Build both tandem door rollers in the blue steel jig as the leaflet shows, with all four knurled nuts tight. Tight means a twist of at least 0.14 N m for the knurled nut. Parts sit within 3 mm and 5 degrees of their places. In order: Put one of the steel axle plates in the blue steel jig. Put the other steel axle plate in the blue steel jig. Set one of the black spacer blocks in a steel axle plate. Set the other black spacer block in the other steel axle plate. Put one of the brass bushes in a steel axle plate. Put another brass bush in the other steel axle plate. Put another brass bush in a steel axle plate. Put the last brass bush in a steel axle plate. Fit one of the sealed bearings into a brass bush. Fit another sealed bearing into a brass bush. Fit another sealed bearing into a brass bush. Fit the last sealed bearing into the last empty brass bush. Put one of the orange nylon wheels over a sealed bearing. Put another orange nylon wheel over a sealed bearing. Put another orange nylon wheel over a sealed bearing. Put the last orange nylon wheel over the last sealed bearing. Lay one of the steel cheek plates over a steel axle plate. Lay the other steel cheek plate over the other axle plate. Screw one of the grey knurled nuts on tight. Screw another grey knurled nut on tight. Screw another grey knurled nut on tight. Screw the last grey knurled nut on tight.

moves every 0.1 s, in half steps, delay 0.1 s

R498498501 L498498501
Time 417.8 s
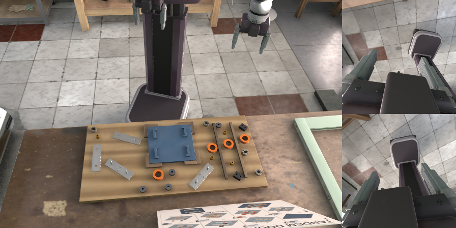C551 R486656486500600500403500525094e464541518 L578663458500600500403500525094e559546490

B503501502
B511502508
B523504516
R499502496 L499500496 B534507523
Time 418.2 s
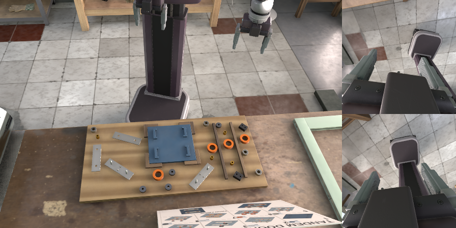C551 R487656484500600499403500523094e465541516 L580662458500600499403500524094e559546488

B543510529
B551511534
B557513539
B560514542
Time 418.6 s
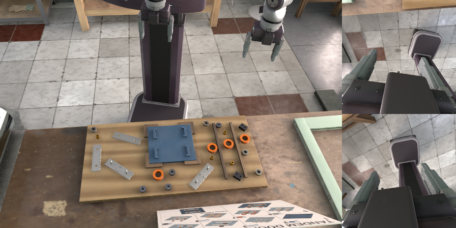C551 R493656462500600500401500514094e468542495 L588663445500600500401500515094e565546476

B561514542
B561514542
B558513540
B553512536
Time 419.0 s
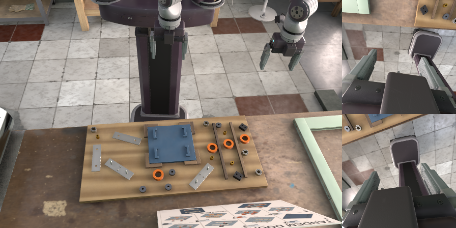C551 R505656436500600500400500501094e476542466 L602663431500600500400500502094e575546459

B546510531
B537508526
B526505519
B515503511
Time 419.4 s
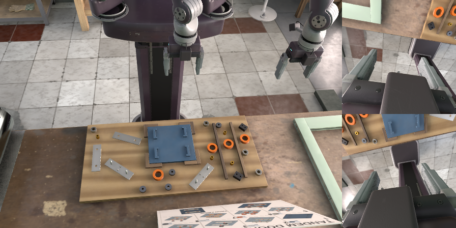C551 R516657419500600500400500492094e485541445 L612663422500600500400500493094e583546447

hold
hold
hold
hold
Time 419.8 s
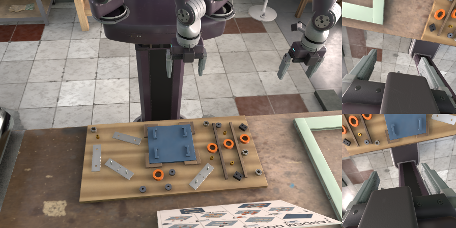C551 R517656418500600500400500491094e486541441 L613662422500600500400500492094e585546445

hold
hold
hold
hold
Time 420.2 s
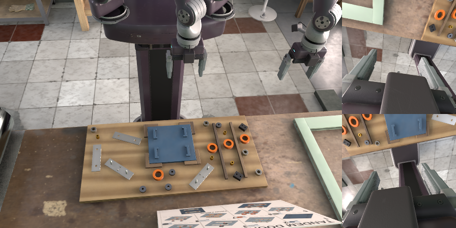C551 R517656417500600500400500491094e487542440 L614663422500600500400500492094e585546445

hold
R498506501e500508500 L498504501e502508500
R498518501e500520500 L498518501e502520500
R498534501e502534500 L498534501e502536500
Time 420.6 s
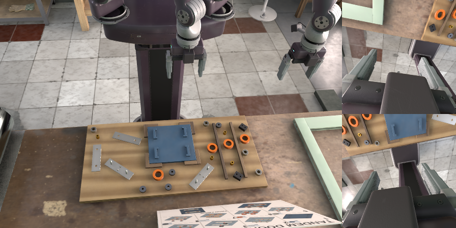C551 R517658417500600500400500491094e487542440 L614664422500600500400500492094e585546445

R498546500e505544497 L498546501e502546499
R498552501e505550495 L498550501e505550495
R498548501e505546497 L500546500e505546497
R498540501e502542500 L498538501e500542500
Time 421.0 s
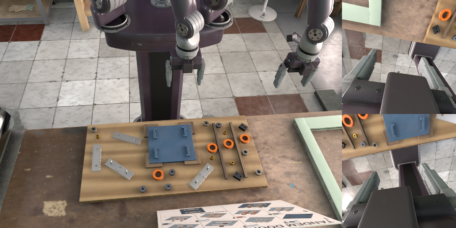C551 R517668417500600500400500491094e487551440 L614674422500600500400500492094e586556444

R498536501e500540502 L498536501e500540502
R497538503e500542502 L498538501e500542500
R498540501e500542502 L498538501e500542500
R500534502e497540503 L498534501e497538503
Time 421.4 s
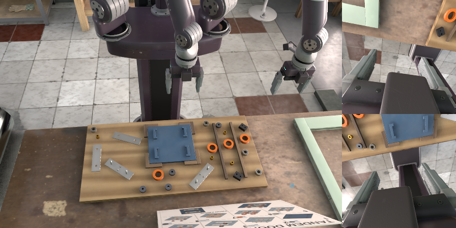C551 R517677417500600500400500491094e487560440 L614683422500600500400500492094e586565444

R498522501e495530505 L498522501e495530505
R498508501
hold
hold
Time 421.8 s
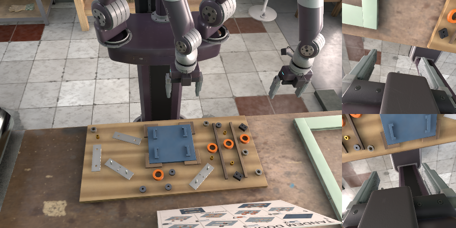C551 R517681417500600500400500491094e486566440 L614687422500600500400500492094e585571445

hold
hold
R479506483500492500460 L479504485500506500460
R459512464500484500460 L458508468500512500460
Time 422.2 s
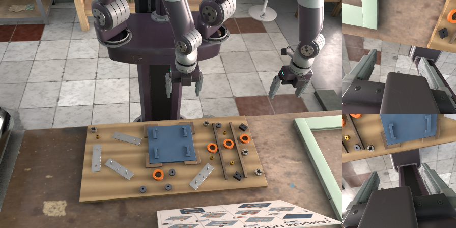C551 R517681417500600500400500490094e487566440 L613687421500600500400500492094e585571445

R439520443500476500460 L436512448500518500460
R426524429500468500486 L422514437500522500486
R421526424498466500500 L415518431500524500500
R422526422498466500500 L416518429498524500500
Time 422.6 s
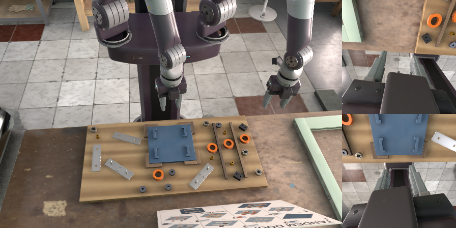C551 R504686404500600501404501471044e482568432 L599691410500600501400500507049e579572437

R421528424498466501500 L415518431498524501500
R421526424498466501500 L415516431498526501500
R421526424498466501500 L415516431498526501500
R419526424498466501500 L415518431498524501500
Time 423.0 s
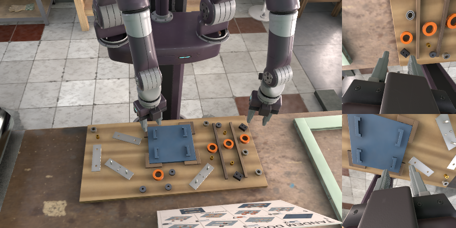C551 R487692387501600501415501448044e474574419 L581695394501600501403501525044e569576426

R421530424498466501500 L415518431500524502500
R423534425498466501500 L416518429500524502500
R427546427498464501500 L416518429498524501500
R433554435498466501500 L416516429498524501500
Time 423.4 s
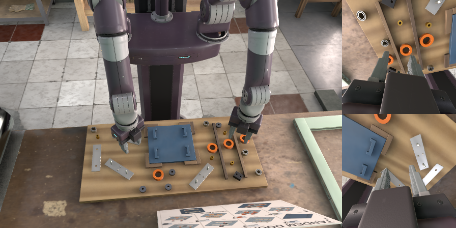C551 R471699370501600501431501428044e465582408 L563699379501600501409500542044e558582416

R448552451498472501500 L415516431498526501500
R465540467498480501500 L417518432498526501500
R481522483 L419524432498524501500
L423528435498522501500
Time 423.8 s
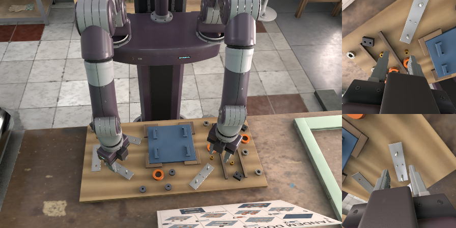C551 R461709360500600501445501416044e458594399 L545704364501600501419500558044e547590409

L440530449498520501500
R501498502498500500500 L459526464498514501500
L478514480498508501500
hold
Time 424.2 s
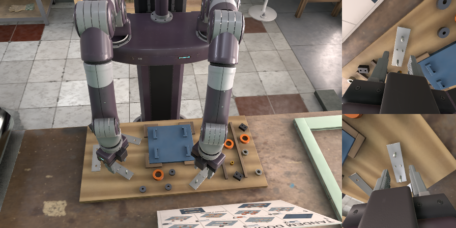C551 R461710360500600500446500416044e458595398 L533710354501600501427500568044e539602403

hold
hold
hold
hold
hold
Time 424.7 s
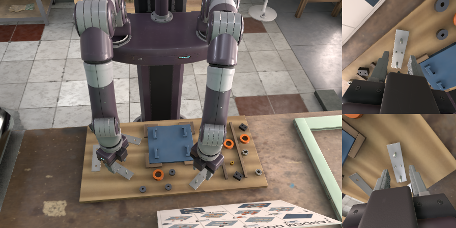C551 R461710360500600500446500416044e457595398 L533710354500600500427500569044e538602402

R501496502 L501498502
hold
hold
hold
L500516502500496500500
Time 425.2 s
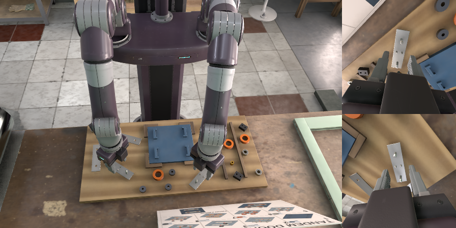C551 R461709360500600500446500416044e458594399 L533710354500600500427500569044e539602402

L499534504500494500500
L499540504
L500534502
L501520502
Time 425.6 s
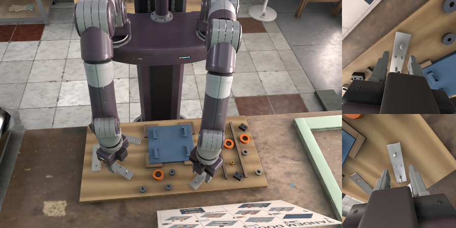C551 R461709360500600500446500416044e458594399 L533717354500600500425500567044e538607401

L501506502
hold
L500498502500500500460
L500498502500500500460
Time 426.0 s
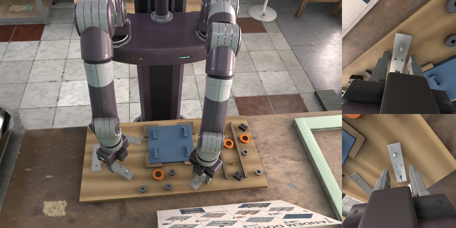C551 R461709360500600500446500416044e458594399 L533719354500600500425500567044e538609400

L500498502500500500465
hold
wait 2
L501474502
L499450504500504500500
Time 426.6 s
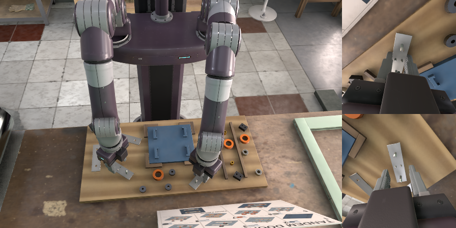C551 R461709360500600500446500416044e458594399 L533718354500600500425500567029e538609400

L479434520501518502500
L458434540503536503500
L437454557508554502500
L424482569510566502500
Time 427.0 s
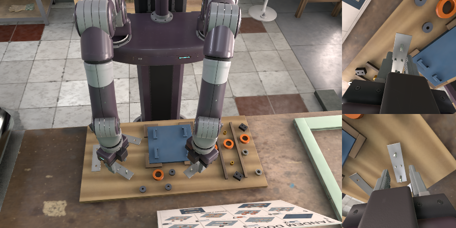C551 R461709360500600500446500416044e458594399 L527705359499600501439499579029e536598405

L420496572510568502500
L427500567510564502500
L445512553508548502500
L465526535504528501500
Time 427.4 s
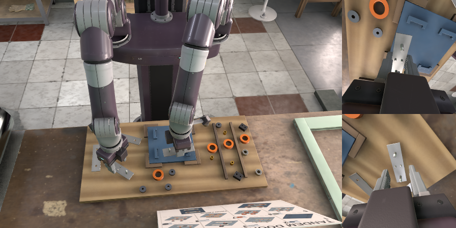C551 R461709360500600500446500416044e458594398 L511705374501600508483493598029e526593410

L483534519502514500500
L494534507
L500522502
L501508502
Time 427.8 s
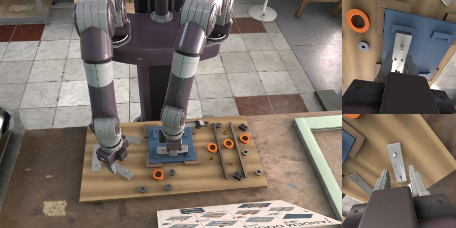C551 R461710360500600500446500416044e458594398 L507712377502600509492491599029e521598409

hold
hold
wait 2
L500500502
L499502504500498500500
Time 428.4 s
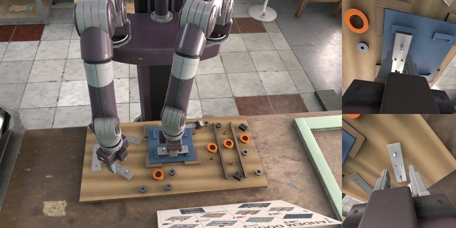C551 R461709360500600500446500416044e458594399 L507713377501600509492491599029e521599409

L501504504
L501504502
L500502502
L498500501
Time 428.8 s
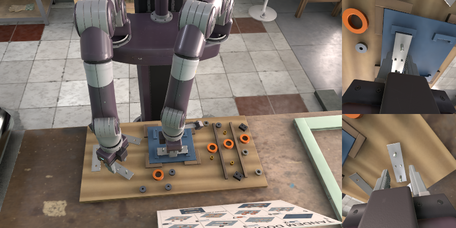C551 R461709360500600500446500416044e458594399 L507714377501600509491491599029e521600409

L498500501500500502500
L500500502499500504500
hold
L500498498
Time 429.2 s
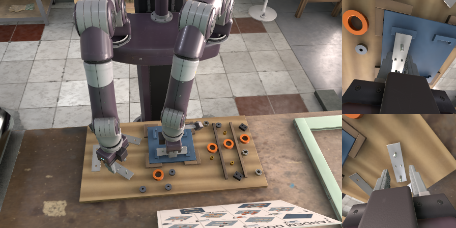C551 R461709360500600500446500416044e458594399 L507714377500600509491491599029e521600409

L500498498498500501500
L500500500492500500500
L502500500488500499500
L502498500488500499500
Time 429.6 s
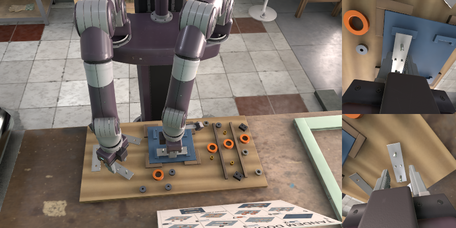C551 R461709360500600500446500416044e458594399 L507715377500600506491494599029e521599409

L501500502492498500500
L501502502
L501504502
L500504502
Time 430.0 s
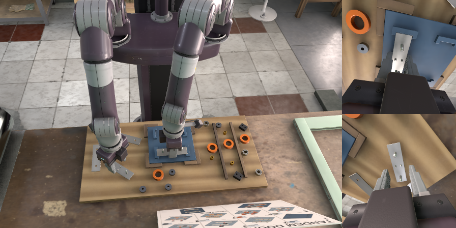C551 R461709360500600500446500416044e458594398 L507715377500600500491500600029e521598410

L500502502
hold
hold
R503516503500498500500 L501500502500500500510
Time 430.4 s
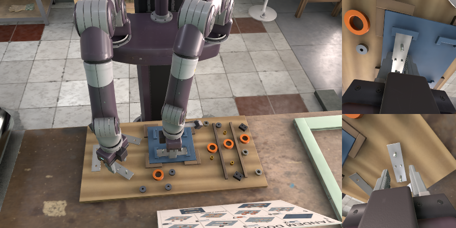C551 R461709360500600500446500416044e458594398 L507716377500600500491500600029e521599410

R503532503 L501500502500500500509
R503538505
R501534504
R501520502
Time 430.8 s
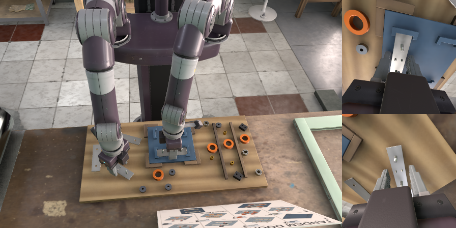C551 R461716360500600500446501416044e458599397 L507716377500600500491500600038e521599410

hold
hold
R501498502500500500460
R500500502500500500460
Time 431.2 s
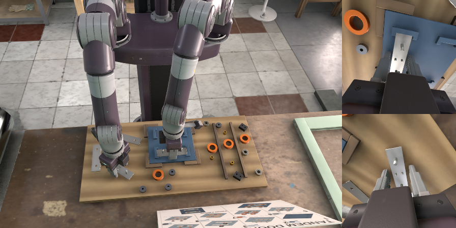C551 R462718360500600500446500416044e458601396 L507716377500600500491500600038e521599410

R500498502500498500461
hold
hold
hold
R501474502 L501476502
